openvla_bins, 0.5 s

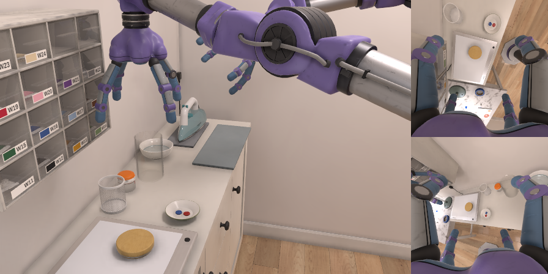R 40 -221 1176, -78 63 -3, 51 65 57, 184, tips 0 -102 179, 101 0 179, 0 102 179, -101 0 179. L -153 -78 899, 0 92 40, 71 -28 64, 195, tips 0 110 179, 110 0 179, 0 -110 179, -110 0 179. Camera 693, 0 -92 -39

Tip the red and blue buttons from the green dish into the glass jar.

112 163 125 81 129 160 240 128 128 128 128 128 128 128 128 128 128 128 128 128 128 128 128 128 128 255 128 128 128 128 128 128 128 128 128 128 128 128
